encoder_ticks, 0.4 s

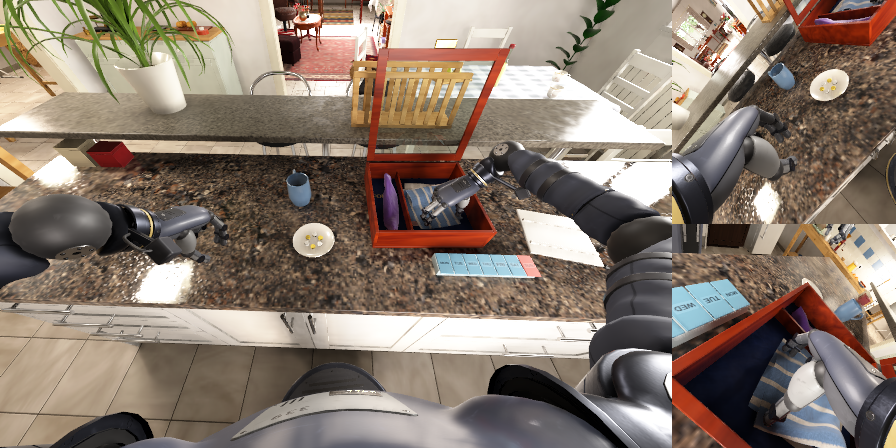R joints 66 57 -74 65 120 -84 -97, 526 -367 25, 0 4 -100, -15 99 4, 95, tips 10 -17 121, 21 94 125, 4 92 124, -10 41 64, -21 39 58. L joints 86 80 -85 142 66 -63 44, 397 223 153, 0 0 -100, -91 42 0, 30, tips 15 -24 124, 24 -69 125, 7 -69 125, -10 -40 66, -22 -39 60. Torso joints 753. Base. Head -6 52. Camera 124 -7 548, 62 -6 -78, -10 -100 0
2803,2696,1202,2784,3411,1097,939,95,10,-17,121,21,94,125,4,92,124,-10,41,64,-21,39,58,3030,2954,1083,3668,2801,1331,2544,30,15,-24,124,24,-69,125,7,-69,125,-10,-40,66,-22,-39,60,753,0,0,2048,1983,2636

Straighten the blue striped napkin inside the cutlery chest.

2809,2700,1206,2790,3410,1090,947,96,10,-17,121,21,97,125,4,97,126,-10,41,64,-21,39,58,3030,2955,1083,3668,2801,1331,2544,30,15,-25,124,23,-70,125,7,-70,125,-10,-40,66,-21,-39,59,753,0,0,2048,1984,2636
